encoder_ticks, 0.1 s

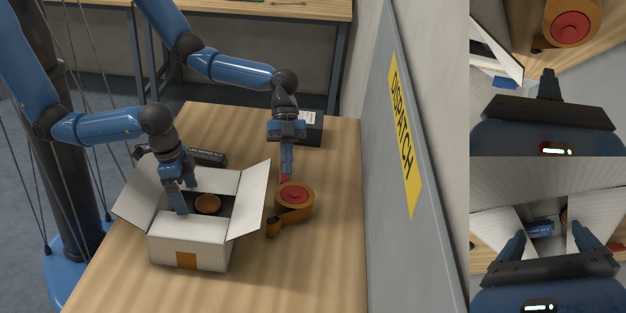R joints -10 13 98 3 -98 -14, 552 -122 107, 22 10 -97, -41 91 0, 92. L joints -4 38 56 36 -69 -58, 737 53 152, 38 -57 -73, 83 55 0, 0. Torso joints 773. Base. Camera 1090 -761 837, -43 68 -59, 85 53 0
1938,2200,3164,2087,934,1894,92,2008,2485,2688,2454,1260,1387,0,773,0,0,2048

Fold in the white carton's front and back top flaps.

1939,2200,3163,2089,935,1894,92,2002,2459,2707,2456,1265,1383,0,773,0,0,2048
